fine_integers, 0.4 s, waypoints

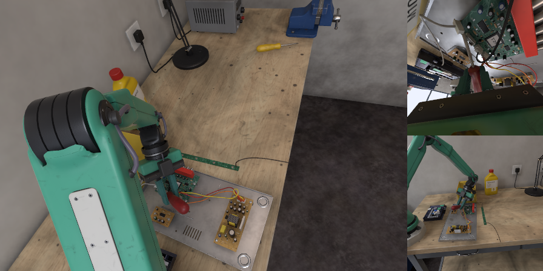R 279 170 58, -51 -31 -80, 79 -53 -30, 21. Camera 92 -101 658, 52 34 -78, 35 -92 -16
27851,16972,5834,25544,15201,-9962,2108

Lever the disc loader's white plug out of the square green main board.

27326,18088,5580,25676,14541,-9446,0
